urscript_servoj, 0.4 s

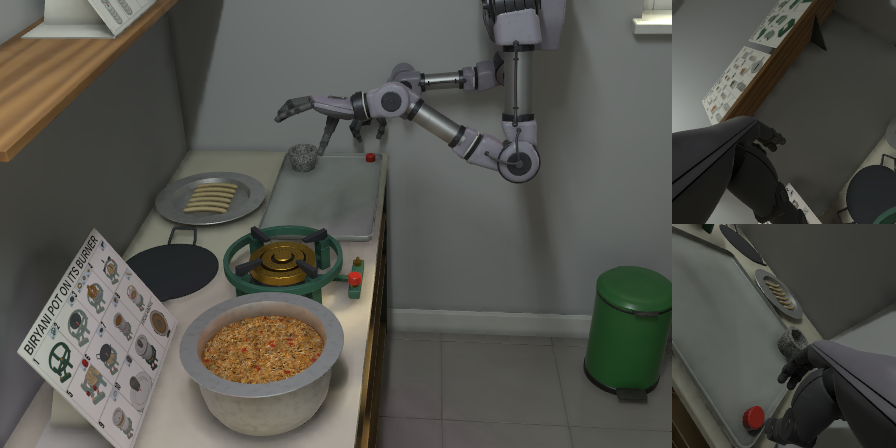R joints -16 13 102 13 -47 -16, 393 -344 94, 6 -16 -99, 96 26 1, 46, tips 15 16 124, 23 77 125, 5 77 125, -11 40 66, -27 38 60. L joints -10 15 132 0 -45 0, 497 322 400, 65 17 -74, -76 20 -62, 96, tips 15 12 123, 26 -105 124, 5 -106 125, -16 -106 122, -40 -102 103. Torso joints 587. Base. Camera 226 1935 1122, 11 -86 -51, -99 -10 -4
servoj([-0.2809, 0.2300, 1.7870, 0.2276, -0.8229, -0.2762]) # right
rq_move(134) # right
set_thumb([0.015, 0.016, 0.124]) # right
set_index([0.023, 0.077, 0.125]) # right
set_middle([0.005, 0.077, 0.125]) # right
set_ring([-0.011, 0.040, 0.066]) # right
set_little([-0.027, 0.038, 0.060]) # right
servoj([-0.1759, 0.2594, 2.3016, -0.0032, -0.7792, -0.0006]) # left
rq_move(0) # left
set_thumb([0.015, 0.012, 0.123]) # left
set_index([0.026, -0.105, 0.124]) # left
set_middle([0.005, -0.106, 0.125]) # left
set_ring([-0.016, -0.106, 0.122]) # left
set_little([-0.040, -0.102, 0.103]) # left
set_torso([0.587])
set_base([0.000, 0.000, 0.0000])

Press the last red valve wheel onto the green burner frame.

servoj([-0.2628, 0.2401, 1.6656, 0.1628, -0.7163, -0.2768]) # right
set_middle([0.005, 0.078, 0.125]) # right
